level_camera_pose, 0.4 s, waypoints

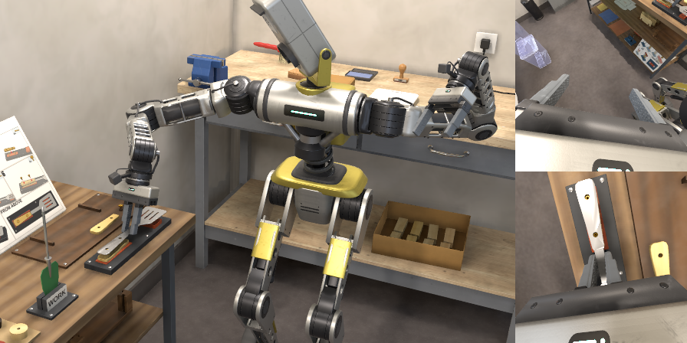R -306 913 1626, -15 93 -35, -92 0 40, 15. L 458 621 1646, -52 68 -52, -42 32 85, 110. Base. Camera 960, 1 41 91, 100 -3 0
R423728657485593465408500540015 L614655662448568448458532585110 B500500500

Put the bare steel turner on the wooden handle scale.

R423729657485593466408500540000
